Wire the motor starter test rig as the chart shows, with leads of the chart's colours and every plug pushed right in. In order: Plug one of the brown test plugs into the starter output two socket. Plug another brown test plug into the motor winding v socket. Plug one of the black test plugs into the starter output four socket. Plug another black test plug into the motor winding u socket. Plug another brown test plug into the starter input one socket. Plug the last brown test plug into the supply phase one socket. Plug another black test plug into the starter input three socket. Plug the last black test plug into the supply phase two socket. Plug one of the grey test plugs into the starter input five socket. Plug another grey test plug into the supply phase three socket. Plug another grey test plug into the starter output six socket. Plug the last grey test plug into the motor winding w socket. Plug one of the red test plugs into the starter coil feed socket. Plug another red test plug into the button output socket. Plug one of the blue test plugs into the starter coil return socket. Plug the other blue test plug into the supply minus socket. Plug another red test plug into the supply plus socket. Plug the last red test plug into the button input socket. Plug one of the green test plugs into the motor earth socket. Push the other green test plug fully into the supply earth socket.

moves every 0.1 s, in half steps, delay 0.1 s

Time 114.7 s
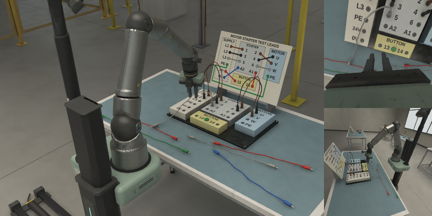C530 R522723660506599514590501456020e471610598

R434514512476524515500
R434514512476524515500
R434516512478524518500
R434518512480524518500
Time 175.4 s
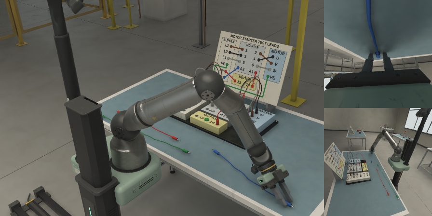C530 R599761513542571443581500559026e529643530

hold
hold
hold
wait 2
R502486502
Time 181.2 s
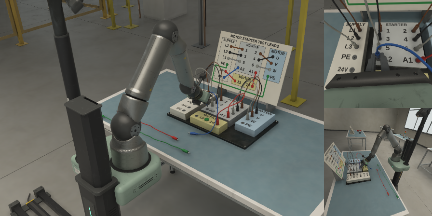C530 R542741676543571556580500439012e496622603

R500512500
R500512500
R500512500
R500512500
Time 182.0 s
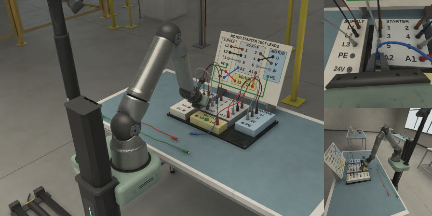C530 R542746676544570557580500439012e499625605

R500524500
R500522500
hold
hold
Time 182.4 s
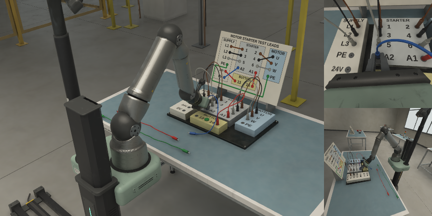C530 R542748676544568558580500439012e500627606

R500510500
R500504500
hold
R500502500
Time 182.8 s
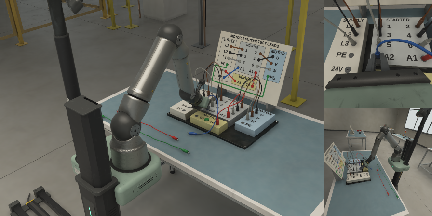C530 R542748677544569557580500439012e500626606

hold
hold
hold
R500502498500500500514
R500502498500500500508
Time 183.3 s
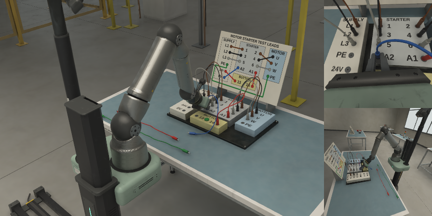C530 R542748677543570557580500439012e499626606

R500502500
hold
hold
hold
R497494495
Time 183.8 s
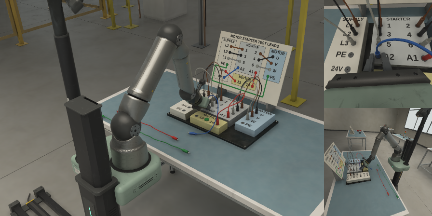C530 R542748676543570557580500439020e500626606

R492488490
R487478483500500502500
R483470476495502505500
R480466471488506510500
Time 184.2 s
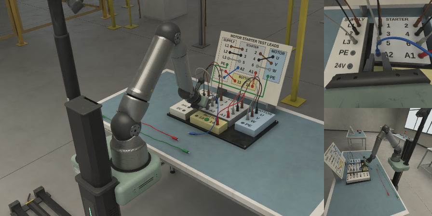C530 R540745674543571556579500439020e498624604

R478466471480510516500
R479466473475512519500
R479464475475514521500
R476464476477516522500
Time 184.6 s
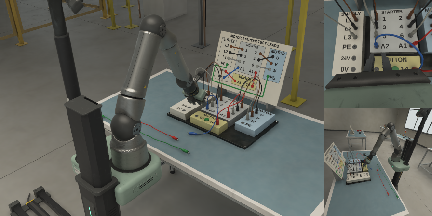C530 R535737667537583542575500433020e484615601

R479462475478518524500e417490517
R477464473478520524500e441494508
R478464469478522524500
R474468470479524522500
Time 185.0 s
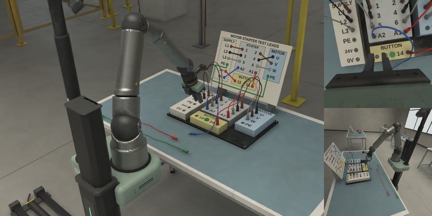C530 R530729661526594524565501424020e467612604

R470476467481524522500
R467488464483526523500
R467498462485528523500
R472506457489528524500
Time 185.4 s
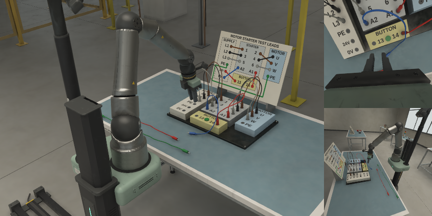C530 R523725654512599507549500413020e462611603

R479510455491528523500
R494512452491530521500
R508516455493532521500
R523520460496532520500
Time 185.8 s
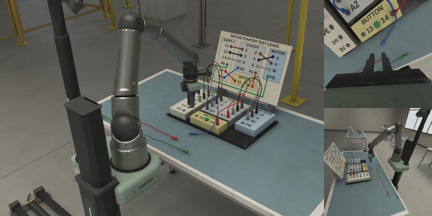C530 R520727644496600500528501404020e464611603

R532520466496532518500
R534528475497534516500
R533534481499534514500
R527540487501536513500
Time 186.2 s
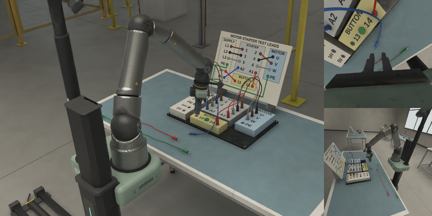C530 R527733637483599500502500400020e472615608

R520544492502536511500
R511542496500534508500e527526524
R507534497501532506500e520520519
R502524498503526505500e514512509
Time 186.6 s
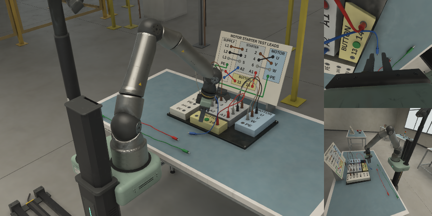C530 R530742635476597506476500403020e481622613

R500516498502518502500
R500508500500510502500
hold
R500500500
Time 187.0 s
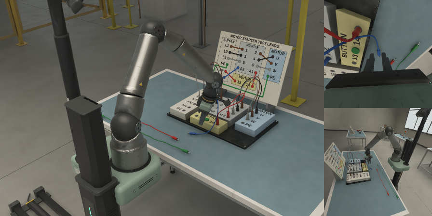C530 R531745635475596510465500406020e483624615

hold
R498500500500500500506
R487510503503498505500
R471522510505498513500
R460540514508498520500
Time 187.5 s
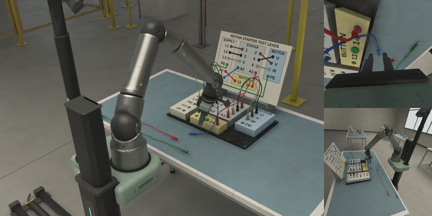C530 R529745635473596510465501406026e484624615

R455554517509496523500
R464556513506498518500
R480550508502500509500
R491536502
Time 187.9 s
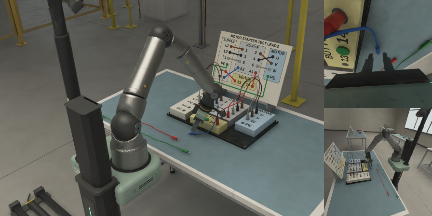C530 R521756639459590515467501406026e491631619

R498522502
R500510500
hold
hold
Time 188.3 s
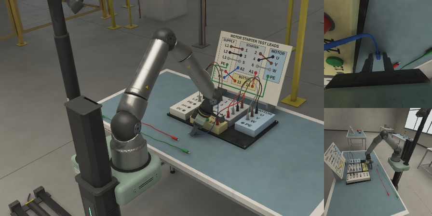C530 R520761639458590515467500406026e493635620

R500500500500500500474
hold
hold
hold
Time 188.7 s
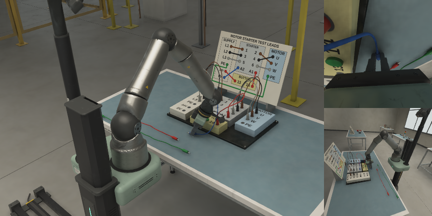C530 R520762639458590515467500406012e493635621

hold
hold
R500490500
R500476500500500498500
R498456500496498489500
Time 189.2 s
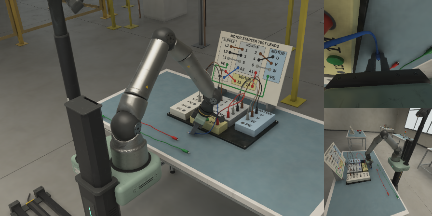C530 R520760639459590515467500406012e493634620

R496438501493498478500
R493426505490498469500e407438476
R490422506487498466500
R485422511487498464500
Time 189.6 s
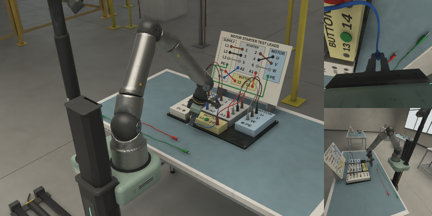C530 R519746639475596510468501405012e480623616

R481426514487498464500
R473430521487498464500
R465438529487498464500
R461448539487498464500
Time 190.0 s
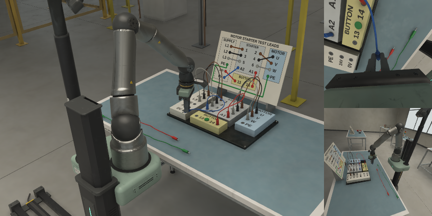C530 R514730643502600500469501405012e458613607

R459458546487498464500
R463466557489498465500e400524519
R468472563490498463500e399540533
R473482568490498463500e405556543
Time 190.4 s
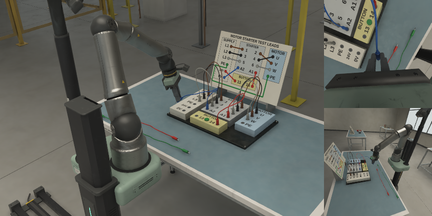C530 R505721654528596492471501404012e437613606

R478492571490498463500
R481508570489498465500
R486522565489498465500
R500534555489498465500
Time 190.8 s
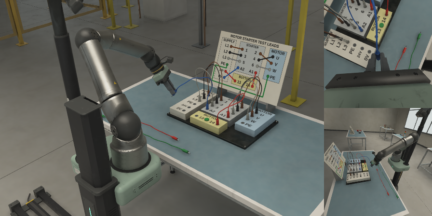C530 R501720668550585486472500404012e418628617

R515540544492498463500
R531544525492498463500
R541542511491498465500
R541540501491498465500
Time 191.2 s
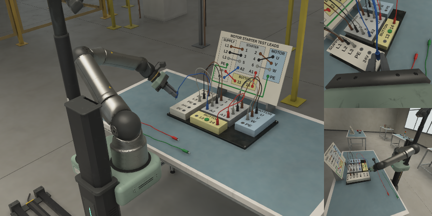C530 R505729677574565480473500404012e406651629

R533540497493498468500
R521538496493498476500
R513534497495498485500
R505524497
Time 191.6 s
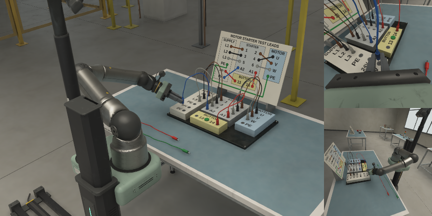C530 R512738677586547477474500403012e400672634

R500514500
R500508500
hold
R500500500
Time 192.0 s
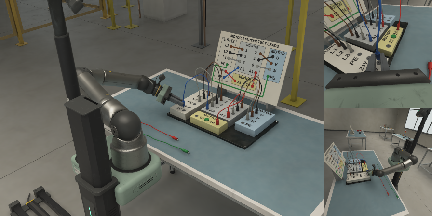C530 R512741677586545478475500403012e399677635

hold
hold
hold
R500506500499500494500
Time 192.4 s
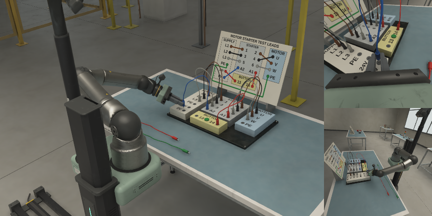C530 R512741677586545478475500403012e399677635

R500512500498500491500
R500514500497500493500
R500512500
R500512500
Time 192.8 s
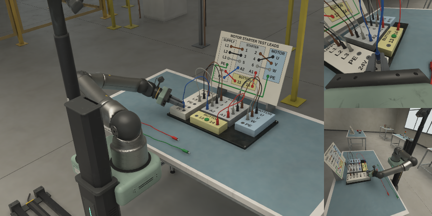C530 R512743677588541477475500403012e398682635

R500512500
R500514500
R500518500
R500520500
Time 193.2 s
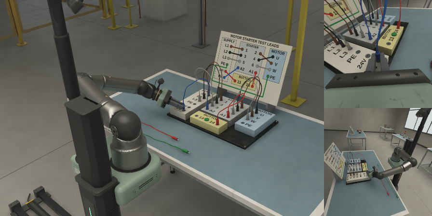C530 R512746677588541477475500403012e398684635

R500520500
R500522500
R500520500
R500518500
